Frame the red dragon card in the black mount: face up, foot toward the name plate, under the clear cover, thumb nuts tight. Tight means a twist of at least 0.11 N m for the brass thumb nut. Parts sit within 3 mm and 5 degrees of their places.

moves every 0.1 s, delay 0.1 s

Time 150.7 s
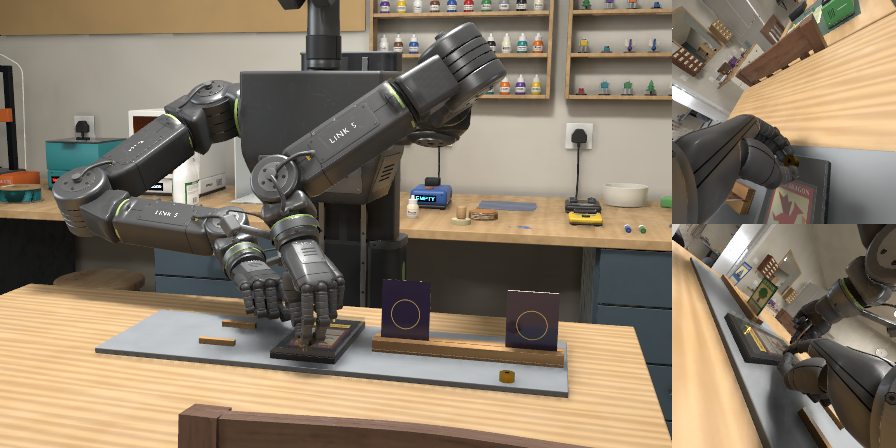C510 R480588530520589459538455419000t528565579i524592602m504534554r492532550l481531546e394551599 L490579501500600500453500588012t513473605i520448605m505448605r492466555l482467549e542496536

L501500500501547500500r500500497e540502503
L501500501501562500500t502481493i499508497m500508497l500500498e562517505
L501500500500567500500r500500498e568529508
Ri499485504 L501500500500568501500t501482493r500500498l500500498e560527511
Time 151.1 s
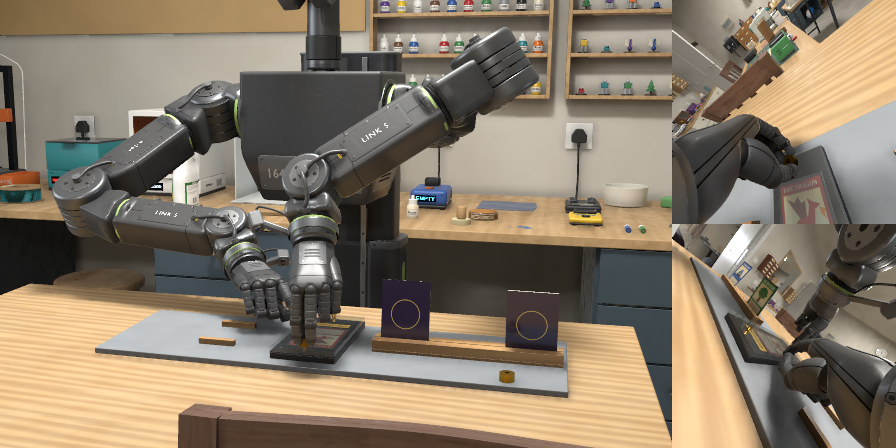C510 R480588530520589459538455419000t528565579i524592602m504534554r492532550l481531546e394551598 L490579501501600501507499600009t513471604i521449605m505449604r492466552l482467547e554497537

Ri499485504 L501500501500567501500r500500498l500499498e542516511
Ri499485504 L501500501500560501500
L501500500500552502500r500500498l500499498e511502504
L500500500500547502500e510518502
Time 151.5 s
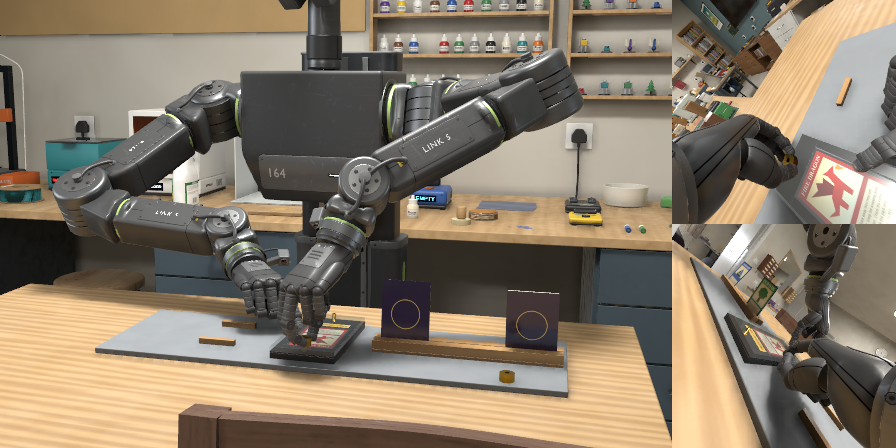C510 R480588529520589459538455419000t528565579i524592602m504534554r492532550l481531546e394551599 L490579501502600501576498565009t513470604i521449605m505448605r492466550l482466545e570503540

L500500499500547501500e507538499
Ri499486504 L500500500500550501500m499509496r500499499l500499499
L500500500501555501500
L500500501501561502500
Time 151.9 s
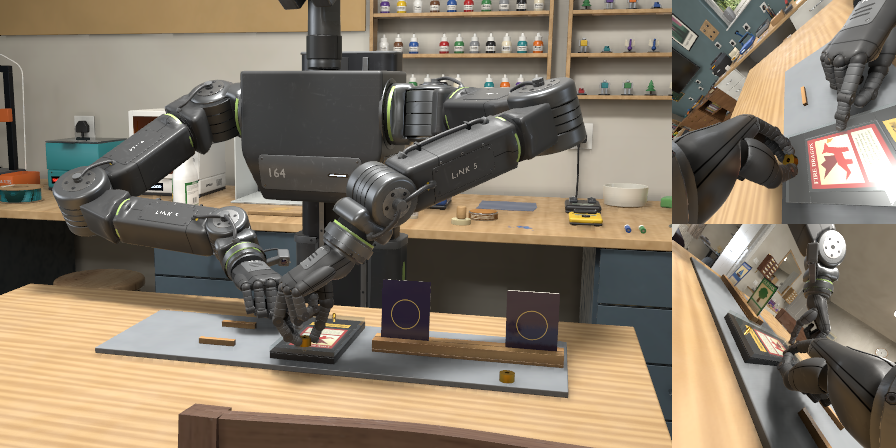C510 R480588530520589459538455419000t528565579i524592602m504534554r492532550l481531546e394551599 L491579501502600500599498512009t513470604i521449605m505448605r492466548l482465543e573512540

L499500501501565502500i497509497m500509496r499499499
L499500502502567502500e442509485
L499499502501556501500t501492497i499505498m500505498e443494487
L500497502501534500500t501500500i501500500m500500501r501501501
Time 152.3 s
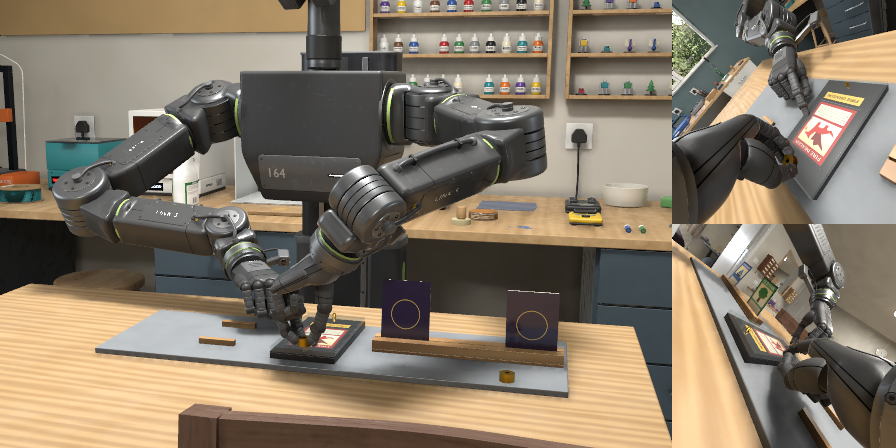C510 R480588529520589459538455419000t528565579i524592602m504534554r492532550l481531546e394551599 L490579501500600500578500438009t513471604i520449605m505449604r491465547l482465543e560521536

L500497502t501500500i501499500m500498500
Lt500501500i501498500m500497500
Li500497500m500497499
Lt500501499i500496500m500497500
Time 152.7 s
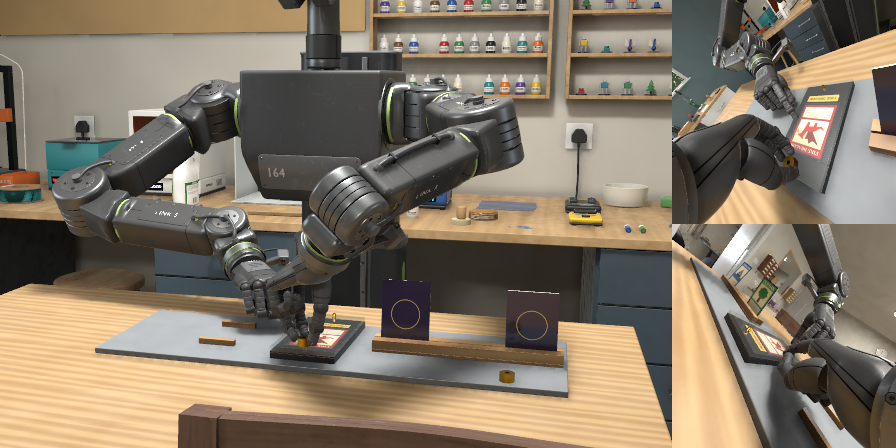C510 R480588530520589459538455419000t528565579i524592602m504534554r492532550l481531546e394551599 L490579501500600500564500424014t513474605i521448605m504446605r492466548l482465543e551518534

Lt500506499i500495500m500495500r500500502l500502502
Lt500507500r500502502l500501502
Li499497501m501498501r499500505l500502505
L500499500499487500500t500502501r499500504l500500503
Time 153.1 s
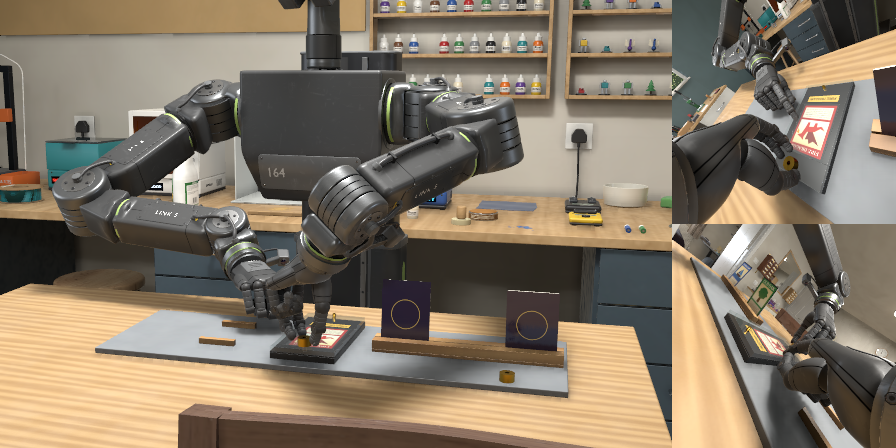C510 R480588530520589459538455419000t528565579i524592602m504534554r492532550l481531546e394551599 L490579501500600500564500424024t513479604i521443605m505442605r493467550l482466545e551518534

L500497500499465500500r499500502l500500502e533491505
L501496500499446500500r500500502l500500501
L502495501500436501500l500500501e550477514
L501495501500435501500m500499500
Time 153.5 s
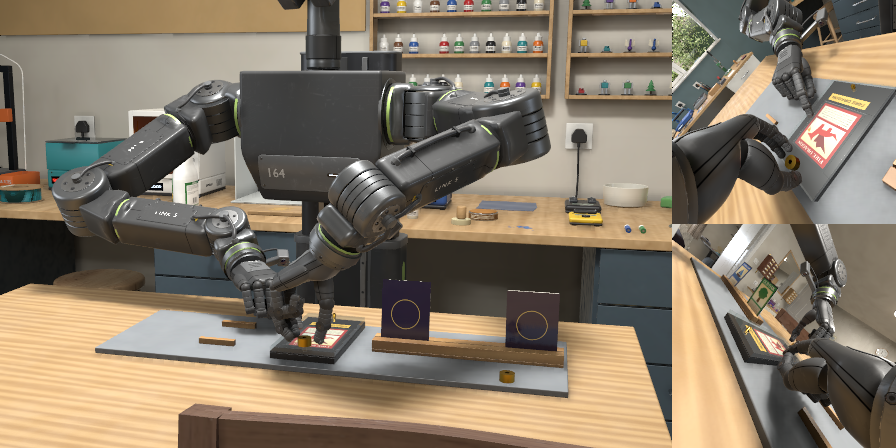C510 R480588530520589459538455419000t528565579i524592602m504534554r492532550l481531546e394551599 L490578500502600499591498459026t513480605i520441606m506442606r492467554l482467548e560516536

L500496502500440502500r500500501l500500501
L498498502499445502500l501501502e504454508
L498498502499453502500
L500498502500460501500e479453504
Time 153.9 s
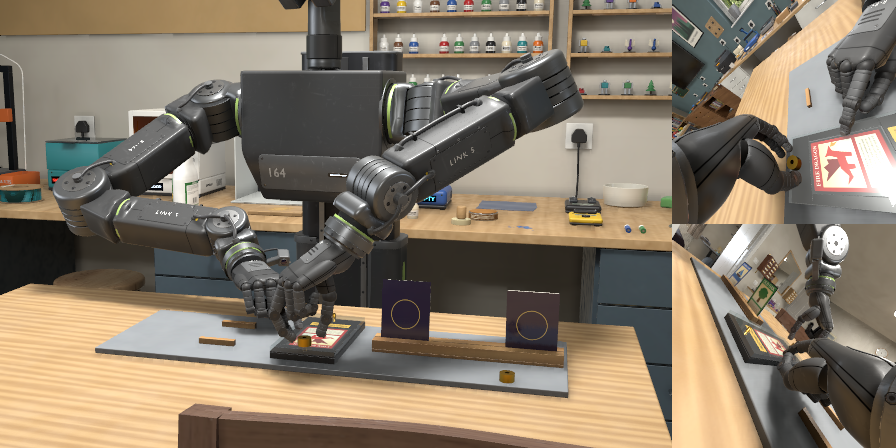C510 R480588530520589459538455419000t528565579i524592602m504534554r492532550l481531546e394551599 L490577501502600500595499531026t513480605i520441606m506441606r492467555l482467549e570504540

L501498502500465501500e489478502
L500500502500464500500e504508499
L499500500499454500500e509529495
L500499498499442500500
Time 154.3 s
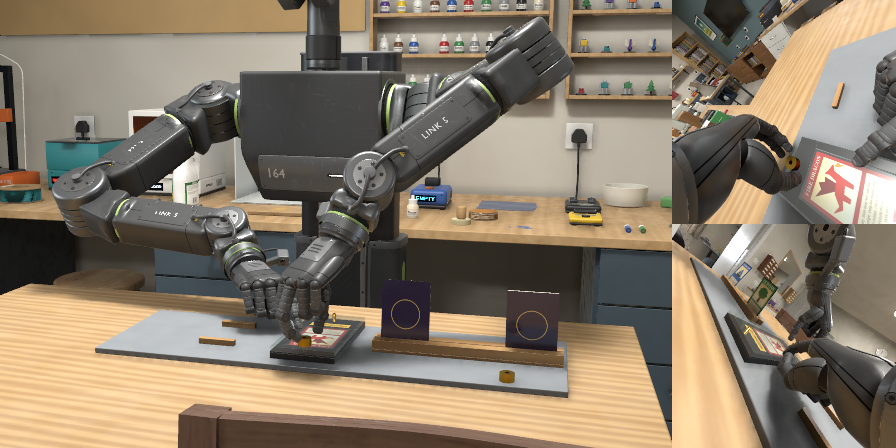C510 R480588530520589459538455419000t528565579i524592602m504534554r492532550l481531546e394551598 L490577502501600501572498570026t513480605i520441606m506441606r492467555l482467550e567493541

L500498498498435501500
L499500499498432500500e459506487
L499503501499432500500e443497488
Ri500486504 L499505501499436499500t500496500i500504500m500504500e434485493
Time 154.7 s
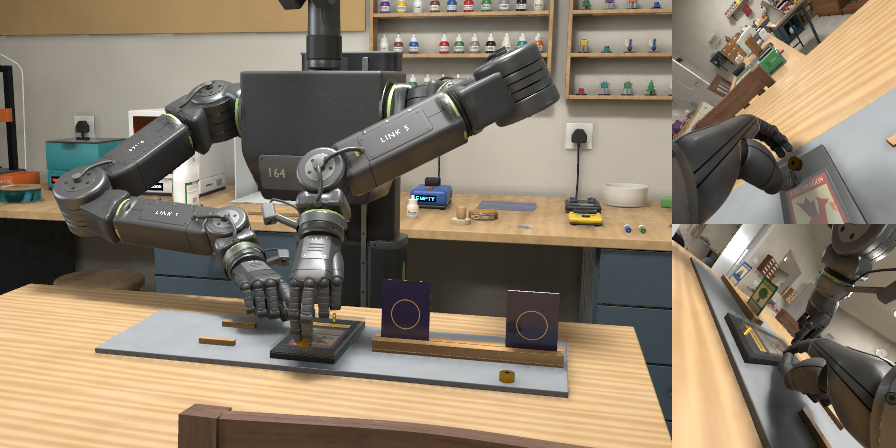C510 R480588530520589459538455419000t528565579i524592602m504534554r492532550l481531546e394551599 L490577501500600501501499600026t513480605i520441606m506441606r492467555l482467550e561501537

L499504501499456499500t500494500i500506500m500506500e448483498
L500503501499478498500i500506500e468489500
L501501501500493499500t500494500i500506500m500506500
Ri498486503 Lt500497499i500502499m500502499
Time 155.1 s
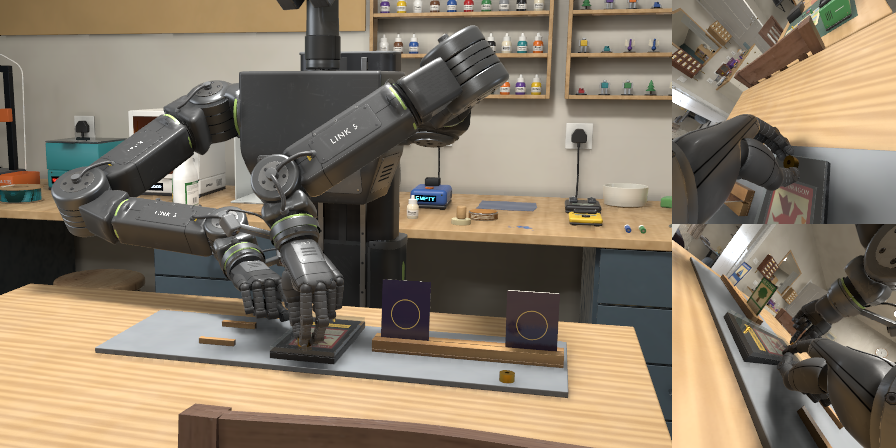C510 R479588530520589459538455419000t528565579i525592602m504534554r492532550l481531546e394551599 L490579501500600500453500588016t513475605i520447606m505446606r492467555l482467550e544497536

Lt500491497i499505498m500504498r500499499l500500499
L501500500500504500500t501486495i499507497m499506497r500500497l500500498
L501500500500523500500t501483494i499508497m499507497l501500498e514495502
L501500500500545500500t501483494m499507497l501500498e535500503
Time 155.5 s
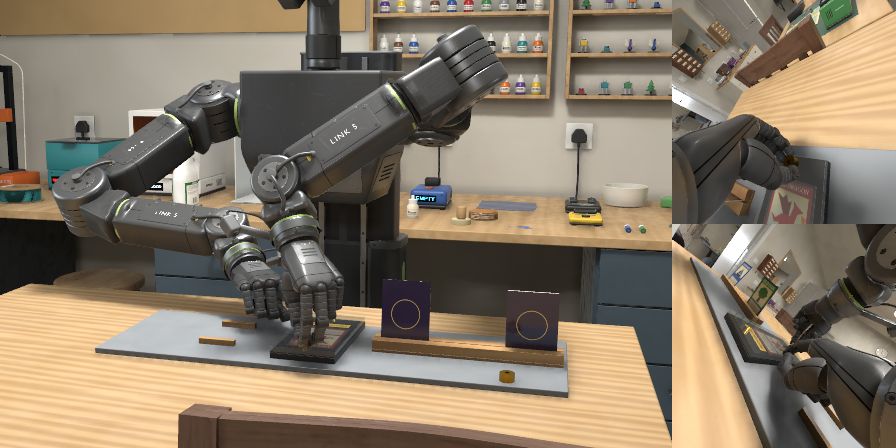C510 R480588530520589459538455419000t528565579i525592602m504534554r492532550l481531546e394551599 L490579501500600500456500590011t514473604i520449605m505449605r492466554l482467549e543496536

Ri498486504 L501500501501561500500t501482493i499508497m500507497r500500498l501500498e558514505
L501500501500567500500r500500498e569529508
L502500500500568501500r500500498l500500498e561527511
L502500500500567501500t500483494r500500498l500500498e546518512
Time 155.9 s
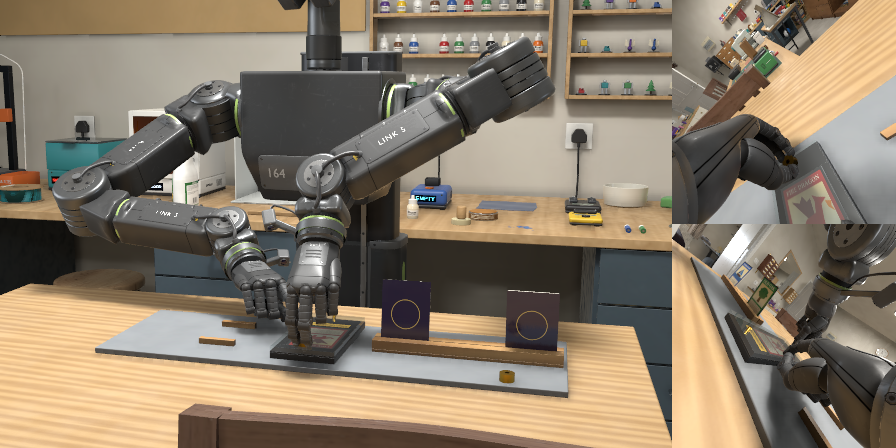C510 R480588530520589459538455419000t528565579i524592602m504534554r492532550l481531546e394551598 L490579501501600501526498597010t514472604i520450605m505449605r492467551l483467546e560500537

L501500501500560501500
L501500500499553501500i498509497r500499498l500499498
L500499499499548502500e509514502
L500499499500547502500e509537500
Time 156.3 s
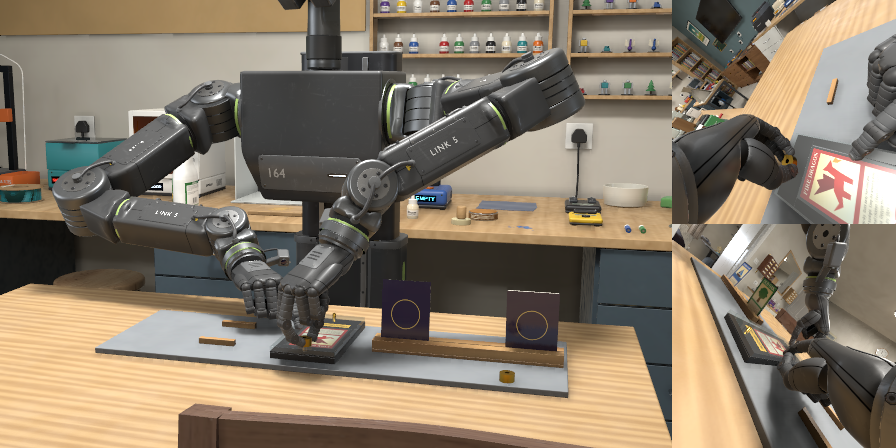C510 R480588530520589459538455419000t528565579i524592602m504534554r492532550l481531546e394551599 L490579501502600501584498555010t513471604i520449605m505448605r492466549l482467544e571503540

Ri499486504 L501500499501549501500
L501500500501554501500r499499499l500499499
L500500500501560502500
L500500501501565502500
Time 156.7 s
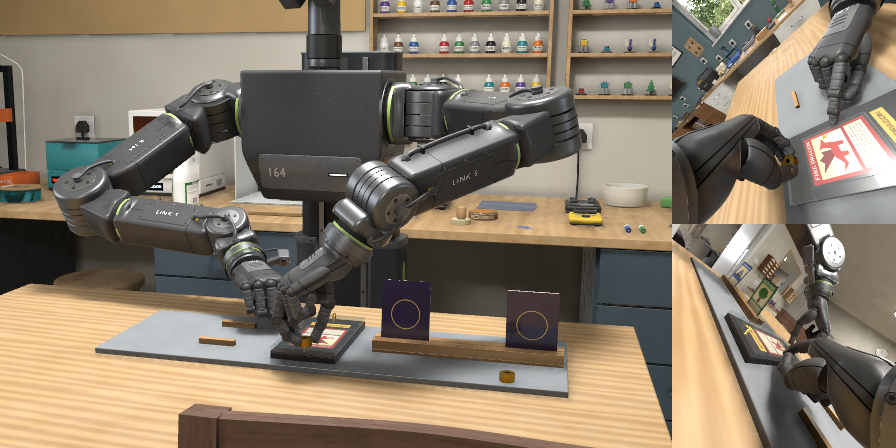C510 R480588530520589459538455419000t528565579i524592602m504534554r492532550l481531546e394551599 L491579501502600500600498496010t513471604i520449605m505448605r492465548l482466543e572515540

L500500501501568502500e444512485
L499499501501558501500t500491497i499505498m500505498e442494487
L499498501501536501500t500499500i500501500m500501500
L499497501t500501500i500499500m500499500
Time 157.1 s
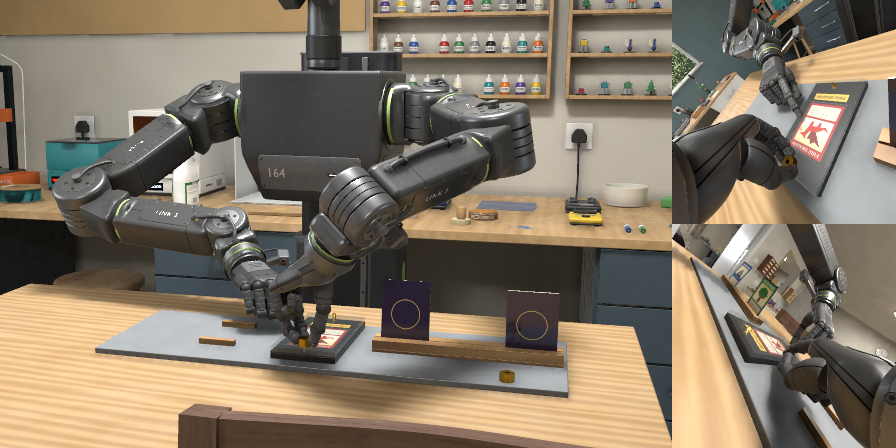C510 R480588529520589459538455419000t528565579i524592602m504534554r492532550l481531546e394551599 L490579501500600500570500429010t513472604i520450605m505449605r491465548l482465543e555520535

Lt500501500i500498500m500498500
Lt500501500i500497500m500497500
Lt500501499i500496500m500497500
Lt500505499i500494500m500495500r500500502l500501502
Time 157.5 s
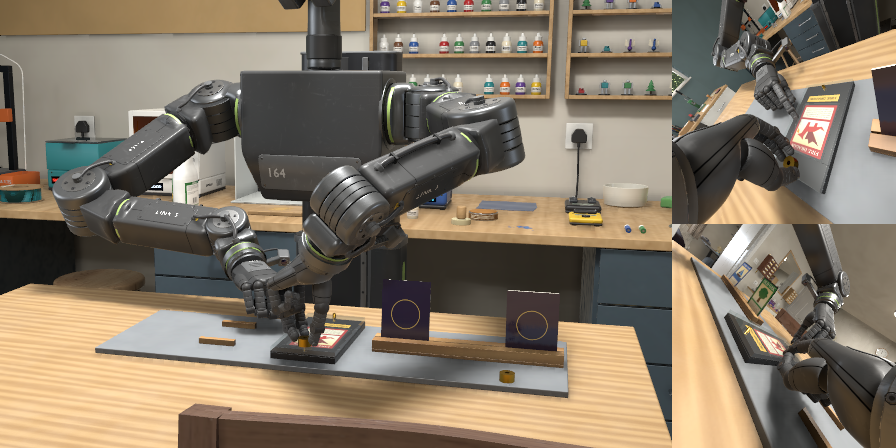C510 R480588530520589459538455419000t528565579i524592602m504534554r492532550l481531546e394551599 L490579501500600500565500424016t513475605i520447605m505446605r491465548l482465543e551518534

Lt500506499r500501505l500501505
Lt500505500l500501504
L500499500500490500500t500502501r500500502
L500498500499468500500r500500502l500500501e531493505
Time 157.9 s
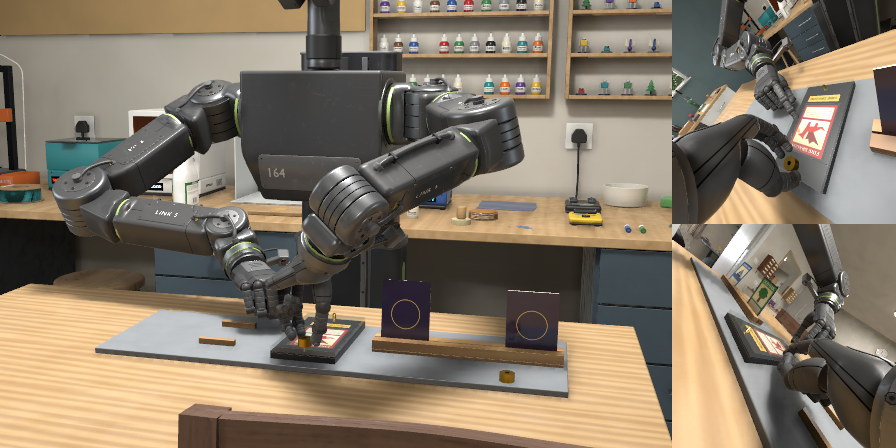C510 R480588530520589459538455419000t528565579i524592602m504534554r492532550l481531546e394551599 L490579501500600500565500424026t513480604i520442605m505442605r491466552l482467547e551518534

L501496500499447500500r500501502l500500501
L502494501500436500500e551477514
L501494502500435501500r500500502l501500501
L500496502500440501500l501500501
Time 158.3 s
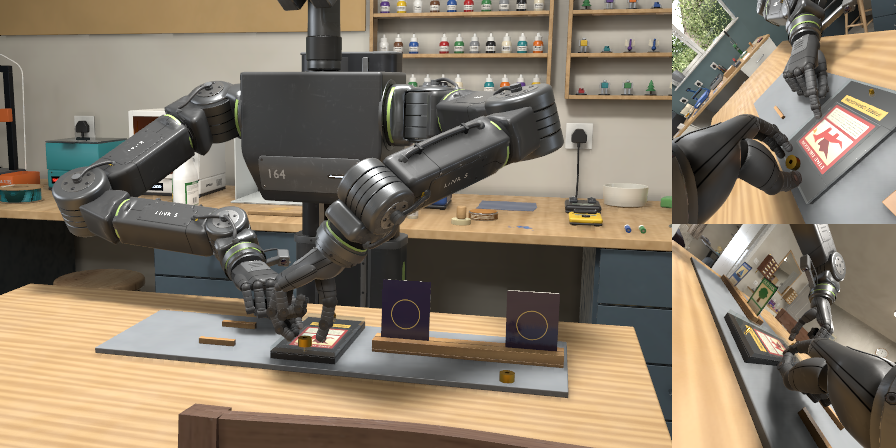C510 R480588530520589459538455419000t528565579i524592602m504534554r492532550l481531546e394551599 L491578500502600500597498477026t513480605i520442605m505442605r491467554l481467548e564514537

L498498502499445502500e506455508
L498498501499452502500l500500501
L500498502499459502500e479451504
L501499502500464501500e488476502
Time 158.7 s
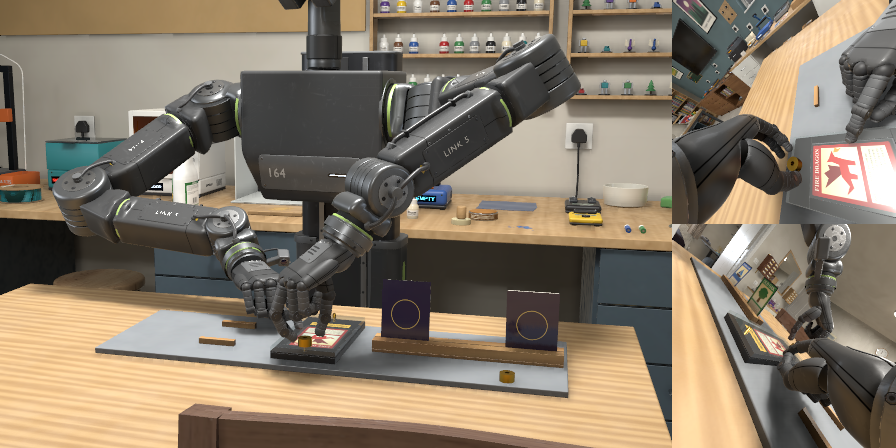C510 R480588530520589459538455419000t528565579i524592602m504534554r492532550l481531546e394551599 L490577501501600500591499542026t513480605i520442605m505442605r491466555l482467549e569499540

L500500502500465500500e501505499
L499500500500455500500e508529495
L500499499499444500500
L500498498498435501500
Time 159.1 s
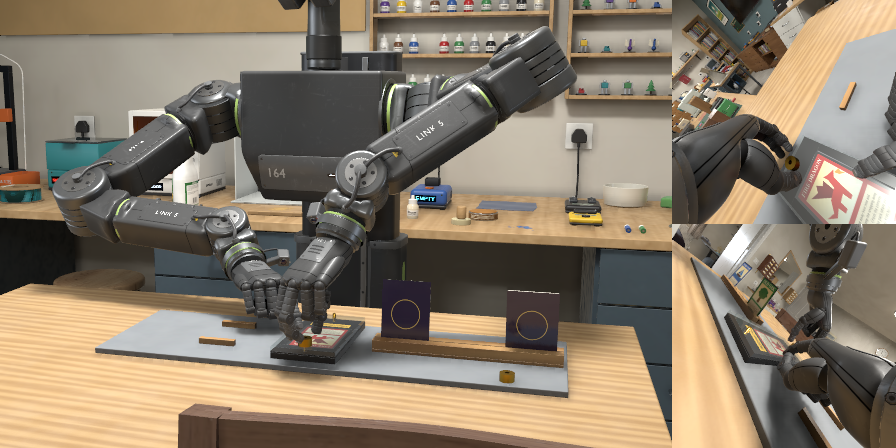C510 R480588530520589459538455419000t528565579i524592602m504534554r492532550l481531546e394551599 L490578501501600502560498580026t513480605i520442605m505442605r491466555l482467549e567496540

L499499499498432500500e460508487
L498503500499432500500e446497488
L499505501499435499500t500497500i500501501m500502501e434486492
L500504501499453499500t500494500i500506501m500504501e446484497
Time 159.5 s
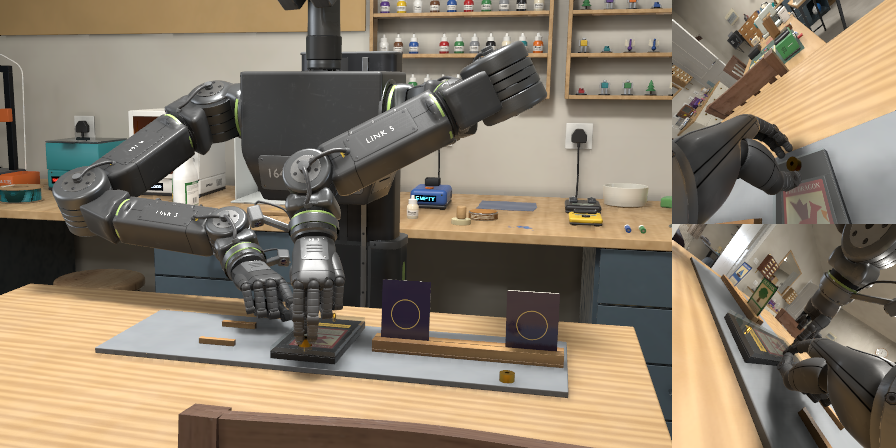C510 R480588530520589459538455419000t528565579i524592602m504534554r492532550l481531546e394551599 L490578501499600501482499598026t513480605i520442605m505442605r491466555l482467549e557501536

L500503501i500505500m500505500e466488500
L501502501500492499500t499495500i499507500m500506500e485494501
Lt499495500m500506500
L501500501t500495498i499503499m500502499
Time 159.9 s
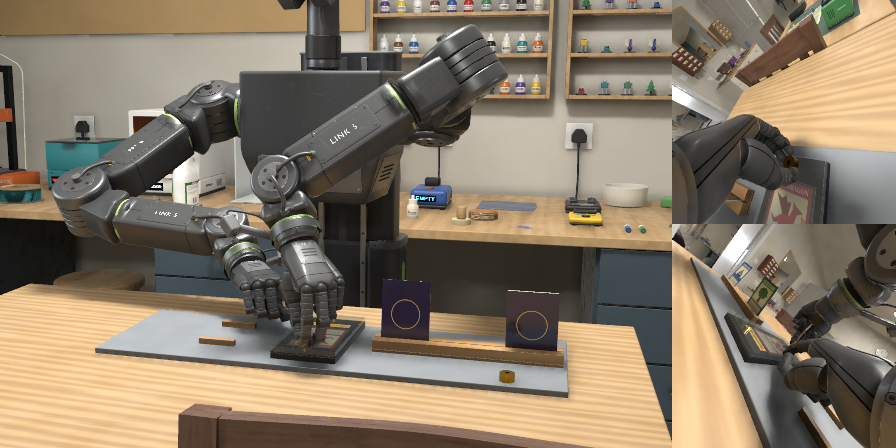C510 R480588530520589459538455419000t528565579i524592602m504534554r492532550l481531546e394551599 L490579501500600500453500588014t513475605i520448606m505448606r491466555l482467549e543496536

Ri499486503 L500500501500503499500t501489496i499505498m500504497r500500498l501500499
L500500500500521499500t502484494i499508497m500505496l501500498
L500500500500543500500t502484494m500506497r500500497
L501499501501560501500t502484494i499509497l500500498e557515504
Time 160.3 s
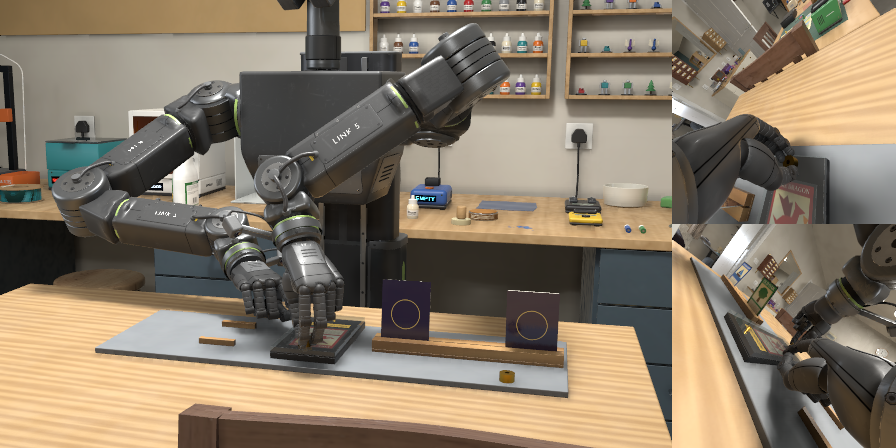C510 R480588530520589459538455419000t528565579i525592602m504534554r492532550l481531546e394551598 L490579501501600500465500594010t513472604i520450605m505450604r491466554l482467548e544496536

Ri498485504 L501499501501566501500t501482494m500507498r500500498l500500498e568530507
L502499500500568501500t501483494i498509497r500500498
L502500500500567501500m499508497r500500498l500500498e546518512
L501500501499561501500
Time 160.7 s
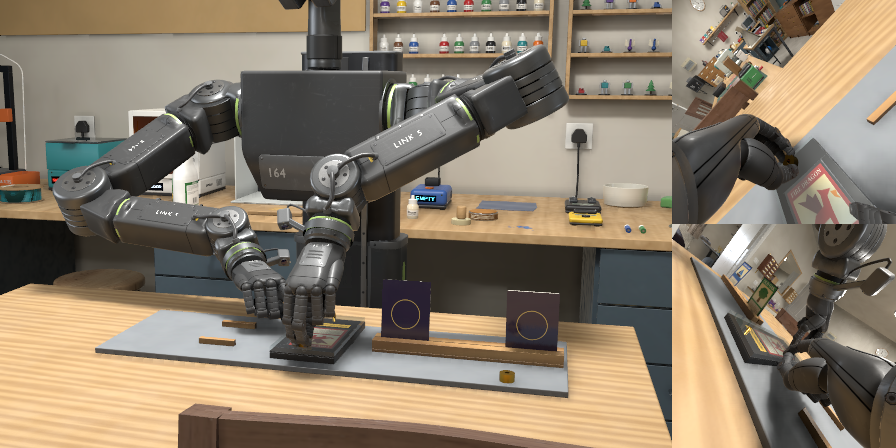C510 R480588529520589459538455419000t528565579i524592602m504534554r492532550l481531546e394551599 L490579501501600502544498590010t514471604i520449605m505449605r492466551l482467546e564502538

L501500500499553501500t500484494i498510496r500500498l500499498
L501499499499548501500e509513502
L500499499500547501500e509536500
Ri499486504 L501499499501549501500t500485494r500499498l500499499
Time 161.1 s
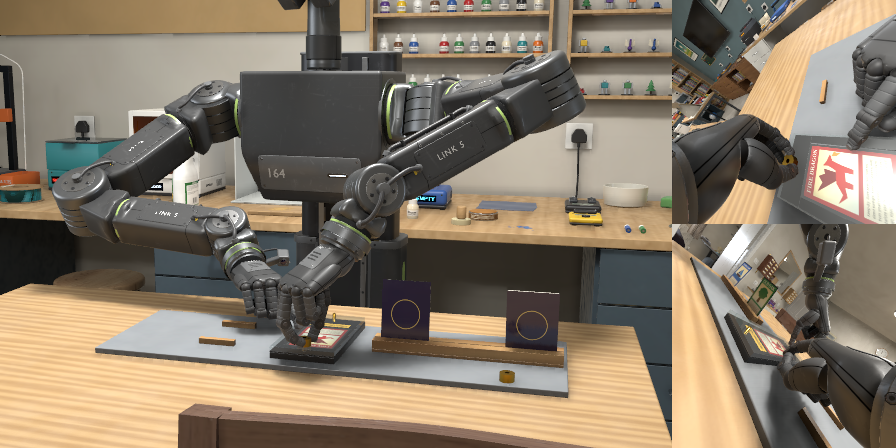C510 R480588530520589459538455419000t528565579i524592602m504534554r492532550l481531546e394551599 L490579501502600500590498544009t514471604i520449605m504450605r492466549l482466544e571504540

L501500500501553502500
L500500500501560502500
L499500501501565502500
L499500501502567501500e444513485
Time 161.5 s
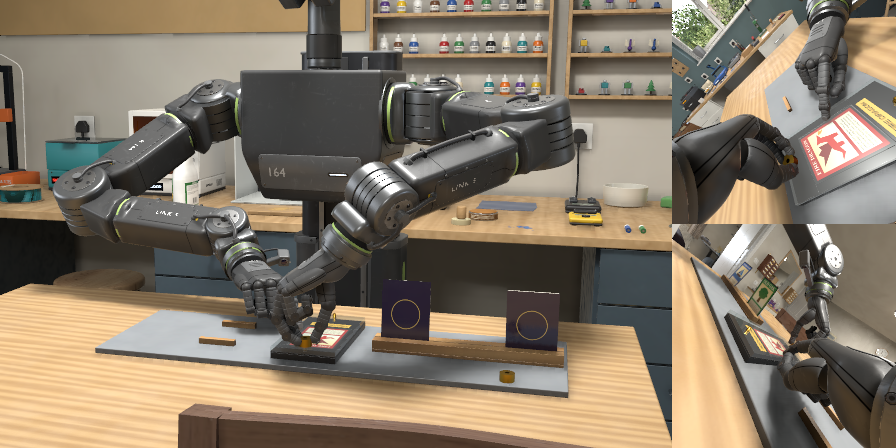C510 R480588530520589459538455419000t528565579i524592602m504534554r492532550l481531546e394551599 L491579501502600499598498478009t514471604i520449605m504450605r492466548l482465543e570518539

L499499502502559501500t499491497i499506498m501504498r500499500e441497486
L499497502501538500500t500498500i500501500m500501500r500499500
Lt501500500i500499500m500499500r500501500
L500497501t501500500i500498500m499498500r500501500
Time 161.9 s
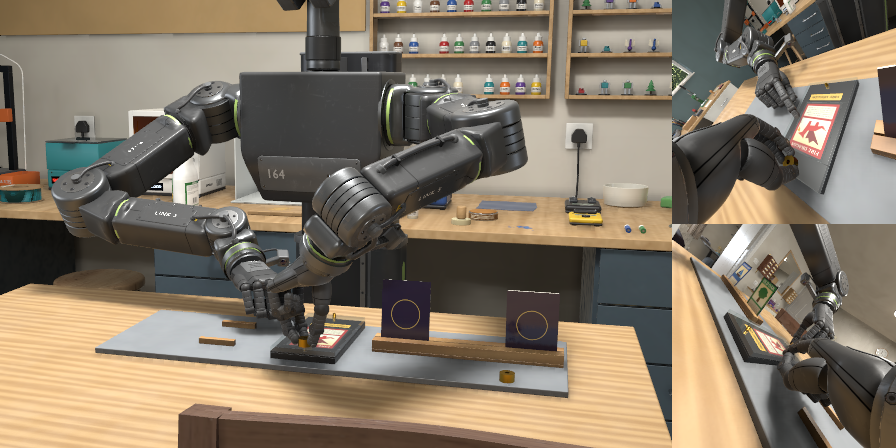C510 R480588529520589459538455419000t528565579i525592602m504534554r492532550l481531546e394551598 L490579501500600500566500425011t514473604i520449605m504450605r492465548l482465543e552519534

L501498501500501500500t500501499i500497500m500497500
Lt500501499i500496500m500497500
Lt499505499i500494500m500494500r500500502l500501502
Lt499505500m501495500r500501503l500502503
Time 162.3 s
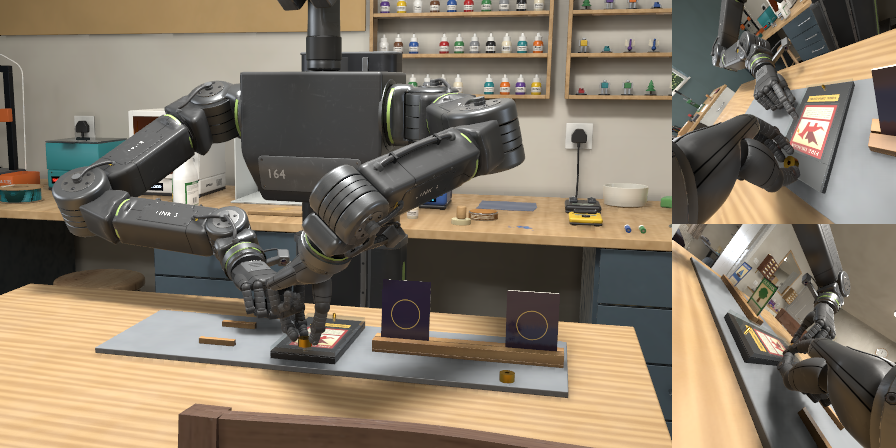C510 R480588530520589459538455419000t528565579i524592602m504534554r492532550l481531546e394551598 L490579501500600500565500424016t514474604i520446605m504446605r492466548l482465543e551519534

Lr500500506l501502505
Ri498486504 L500499501500491500500e506497500
L500498500500470500500t499501501r500500503
L500496500499449500500r500500502l500500501e546486509
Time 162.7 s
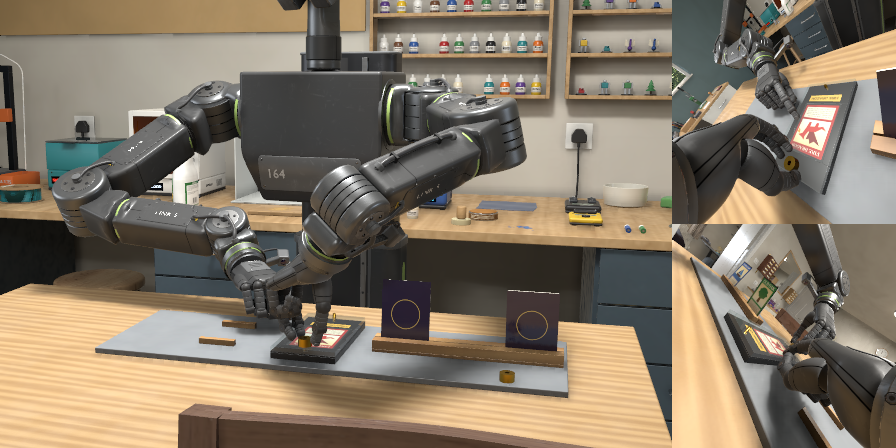C510 R480588530520589459538455419000t528565579i524592602m504534554r492532550l481531546e394551598 L490579501501600500569500428025t513479604i520442605m505442605r492466553l482467548e552519534

L501495501499437500500r500500502l500500502e551478514
L501494501499435501500e543473514
L500496501500439502500m500499501e527466512
L498497501500444502500
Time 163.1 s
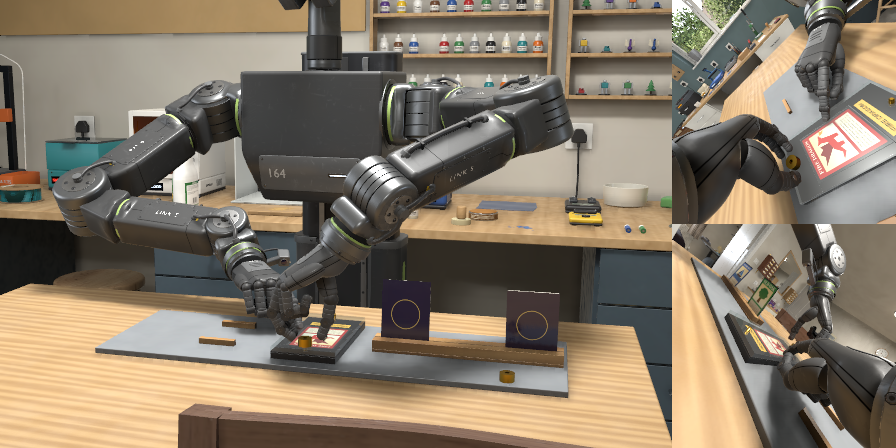C510 R480588530520589459538455419000t528565579i524592602m504534554r492532550l481531546e394551599 L491578501503600499599497484025t512480605i520442605m505442605r492466555l482467550e568511538

L498498502499451502500
L499498502499459502500e481452504
L500499503500464501500e487474502
Ri499486504 L500500502501465500500e500503499
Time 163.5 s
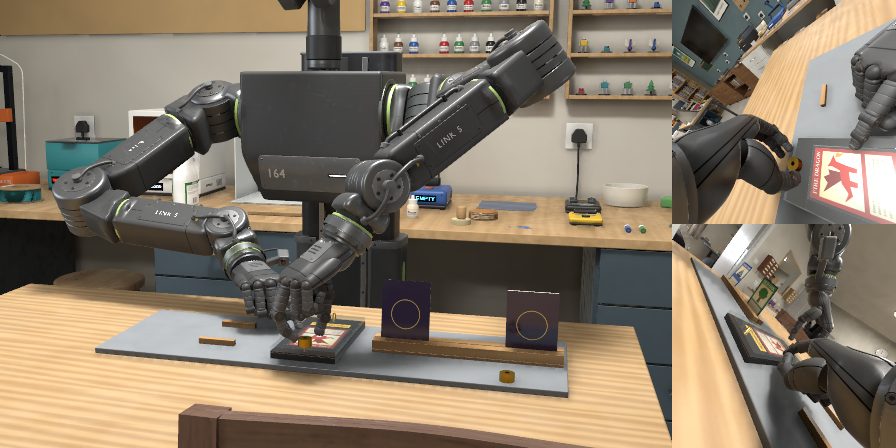C510 R480588530520589459538455419000t528565579i524592602m504534554r492532550l481531546e394551599 L490577501501600500586499551026t512479605i520442605m505441606r492466556l482467550e567495541

L500500501500456500500e509527496
L500499498499445500500
L500498498498436501500
L499499498498433500500e462509487
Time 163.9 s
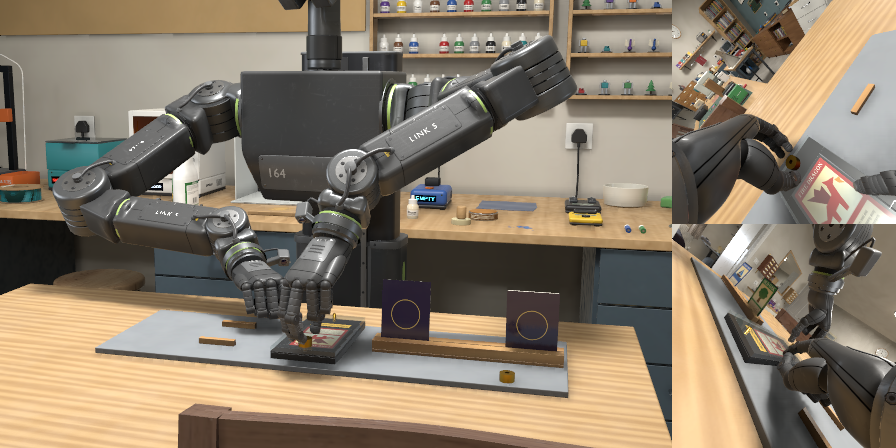C510 R480588530520589459538455419000t528565579i524592602m504534554r492532550l481531546e394551599 L491577501501600502545498589026t512479605i520442605m505441606r492466556l482467550e567499540

Ri499486503 L498502500498432500500e446501487
L499505501499434499500t500498500i500501501m500502500e434489491
L499505502499451499500t500494500i500504501m500506500e444483497
L500503501499473498500i500505500e463487500
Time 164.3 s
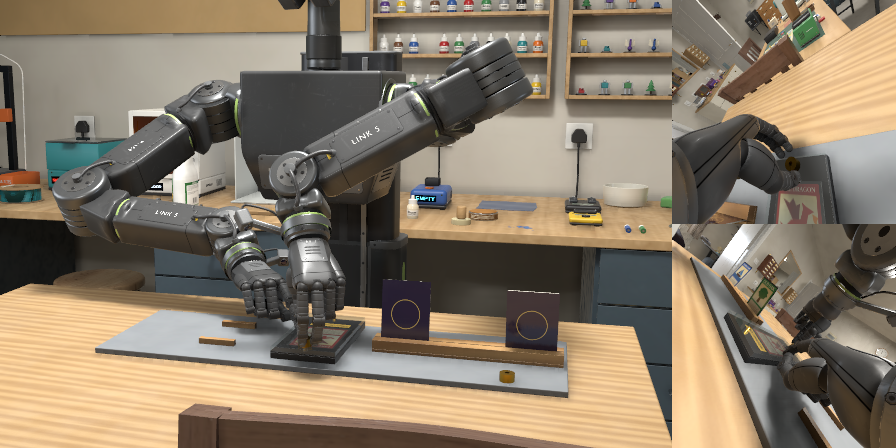C510 R480588529520589459538455419000t528565579i524592602m504534554r492532550l481531546e394551599 L490579501499600501466499594024t512479605i520442606m505442606r492466556l482467550e552500536

Lt500495500i500507500m500506500
Lt500499499i500503499m500502499
Lt501493498i499505499m500503498r500500499l500500499
L501500501500502500500t501487496i499506498m500505497r500500497l500500498
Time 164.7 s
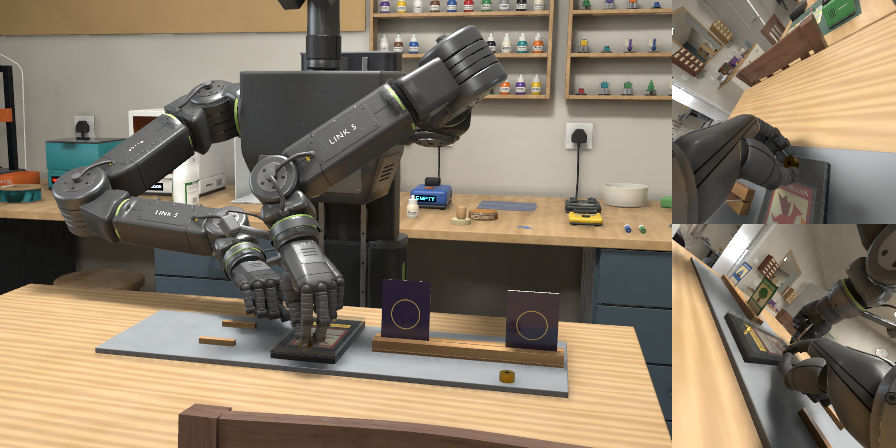C510 R480588530520589459538455419000t528565579i524592602m504534554r492532550l481531546e394551598 L490579501500600500452500588014t513475605i520449605m505448605r492466556l482467550e543497536

L500500501500519500500t501491498i499503499m500503499l501500498
Ri498486504 L501500500501541500500t500491497i499503499m500504499l501500498
L501500501501559500500t500489496i499505498m500505498r500500498l501500498e553512504
L501500501501566500500t500487496m500505498r500500498e566528507
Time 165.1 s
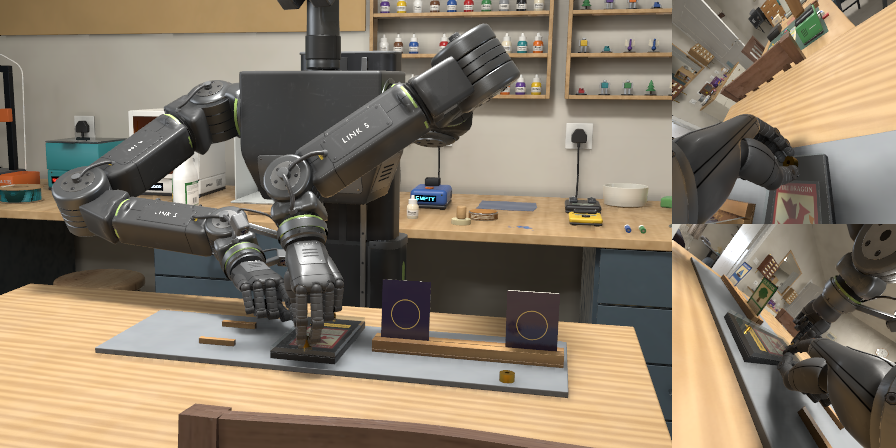C510 R480588530520589459538455419000t528565579i524592602m504534554r492532550l481531546e394551598 L490579501501600501481500598011t513473604i519450605m505449605r492466553l483467548e547496536

L502500500500567501500t500485495i499507498m500506498r500500498l500500498
L502500500500566501500t501484494i499508497m500508497r500500498l500500498e547518512
L501500501500560501500r500500498
L501500500500553502500t500484494r500500498l500500498
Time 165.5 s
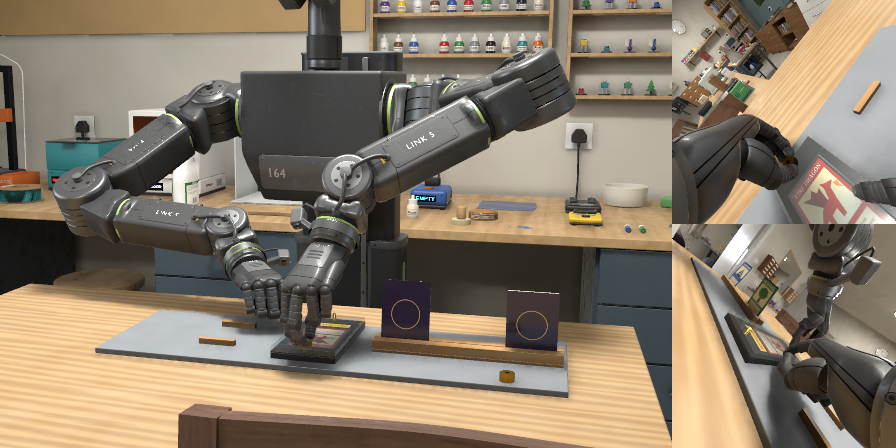C510 R480588530520589459538455419000t528565579i524592602m504534554r492532550l481531546e394551599 L490579501502600501558498581010t514471604i520450605m505449605r492466550l482467545e568503539

L501500499500548502500r500499498l500499498e511511503
L500500499500547502500e509532500
L500500499500549501500e506546498
L501500500500552501500
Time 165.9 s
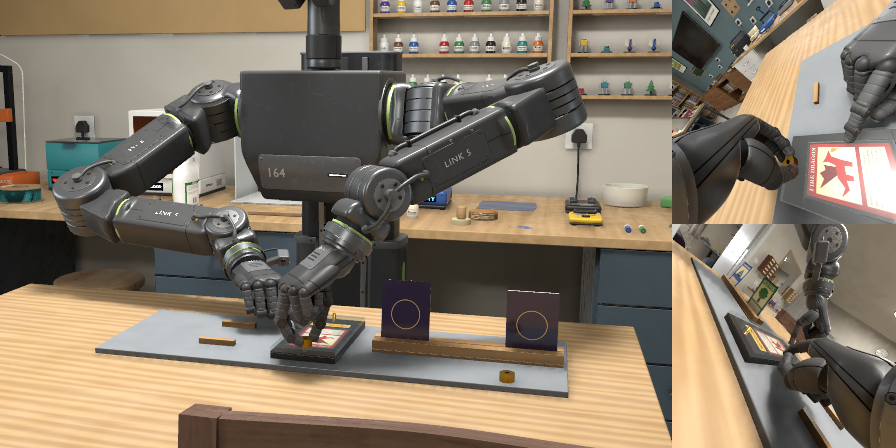C510 R480588530520589459538455419000t528565579i524592602m504534554r492532550l481531546e394551599 L490579501502600500594498533010t514472604i520450605m505449605r492466548l482466543e572507540

L500500500501558501500r499499499l500499499
Ri499485504 L500500500501564502500e460524486
L499500501502567502500
L499500501502563502500t499489496i499506498m500506497e439498486
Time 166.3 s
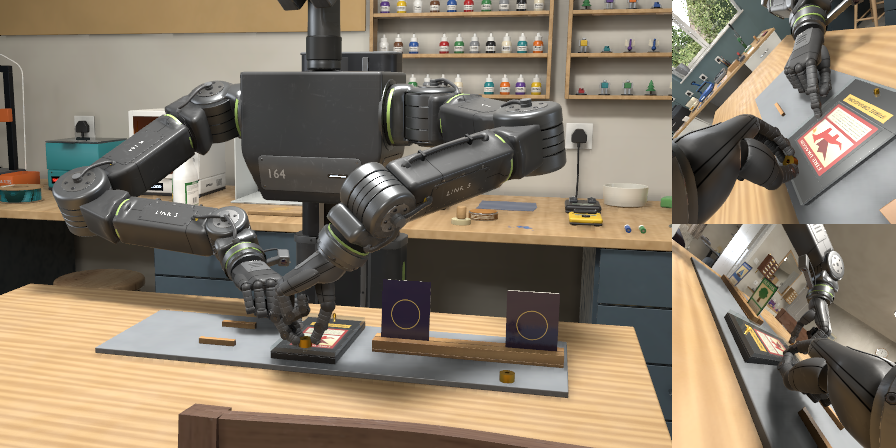C510 R480588530520589459538455419000t528565579i524592602m504534554r492532550l481531546e394551598 L491579501501600499593498462010t514471604i520450605m505449605r491465547l482465543e567520538

L499499501501542501500t500497499i500502499m500502499
L499497501500521500500t500501500i500499500m500499500
Lt500501500i500498500m500498500
Lt500501500i500497500m500497500
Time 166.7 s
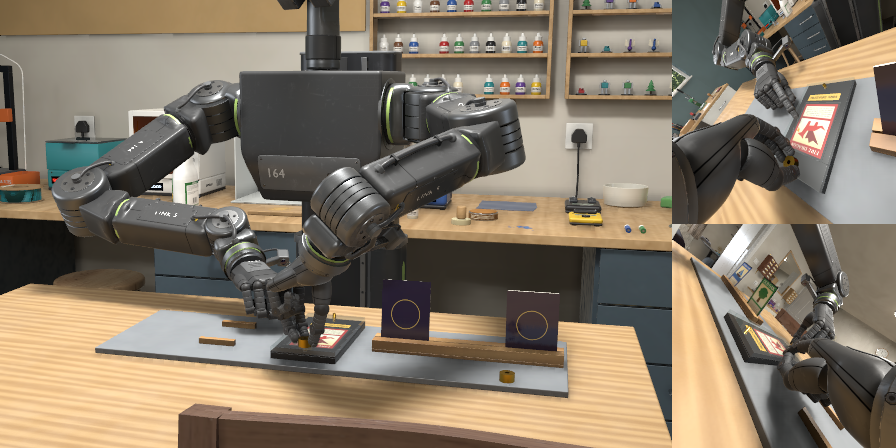C510 R480588530520589459538455419000t528565579i524592602m504534554r492532550l481531546e394551598 L490579501500600500565500424013t514474604i520449605m505448605r491465547l482465543e552519534

Lt500501499i500497500m500497500
Lt500505500i500495501m500495501r500500501l500500501
Lt499506500i500495501r500501504l500502504
L500499500500495500500t499504501r500501503l500501503
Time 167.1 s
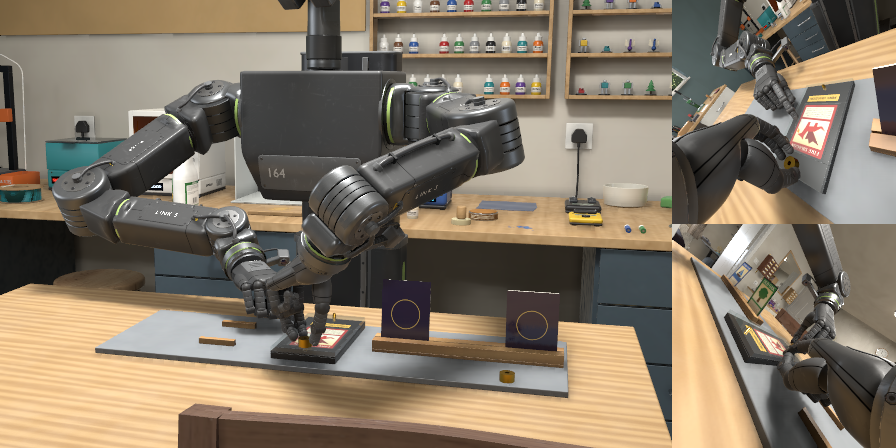C510 R480588530520589459538455419000t528565579i524592602m504534554r492532550l481531546e394551599 L490579501500600500564500424020t514477604i520445605m505444605r491465548l482465543e551519534

L500498500500474500500m500498500r500501506l501501505e524492504
L501496500500453500500m500499500
L501495501500438500500t499500500l501501503
L501494501499434501500r500500502e545474514
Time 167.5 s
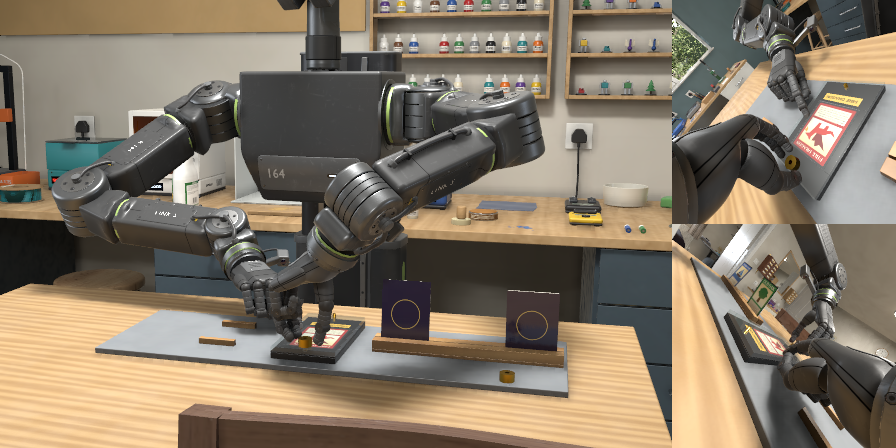C510 R480588530520589459538455419000t528565579i524592602m504534554r492532550l481531546e394551599 L490578500502600500587499451026t513480605i520442606m505442605r491466554l482467548e558517535

L500495501499438501500l500500501e531465513
Ri499486504 L499497502499443502500l500500501e512456509
L498498502500450502500
L499498502500458502500e481450504
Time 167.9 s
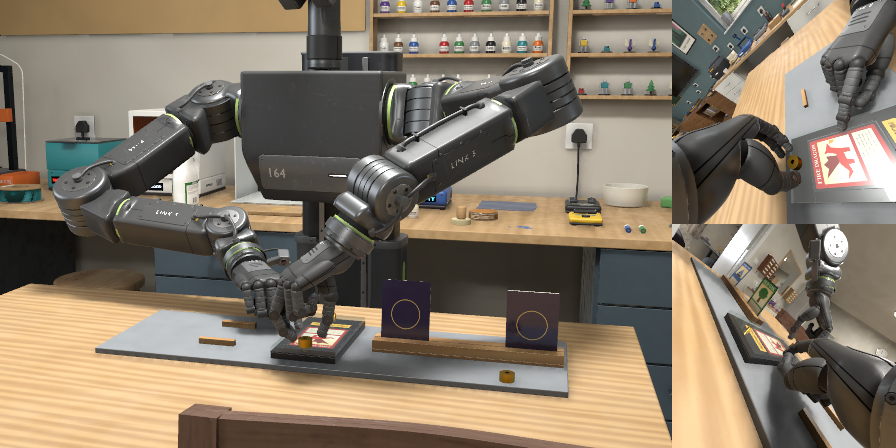C510 R480588530520589459538455419000t528565579i524592602m504534554r492532550l481531546e394551599 L491577500502600500597498525026t512480605i520442606m505442605r491466555l482467550e570505540

L500499503500463501500e485468503
L500499502500465501500e496496500
L499500501500458500500e509523497
L500499499499447500500e503531493
